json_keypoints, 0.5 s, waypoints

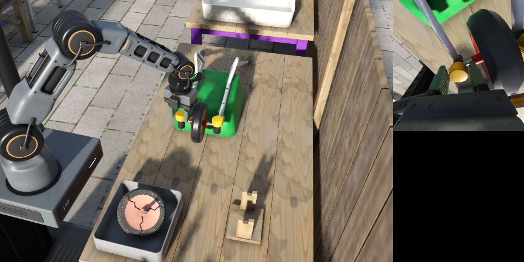R 406 348 154, 0 0 -100, 97 -24 0, 44. Camera 722 -634 1026, -19 71 -68, 96 27 1
{"arm": {"points": [406.0, 347.7, 273.5, 375.0, 355.3, 153.6, 436.7, 340.2, 153.5]}}

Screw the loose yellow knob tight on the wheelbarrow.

{"arm": {"points": [405.3, 347.3, 273.1, 384.2, 323.7, 153.1, 426.1, 371.5, 153.1]}}
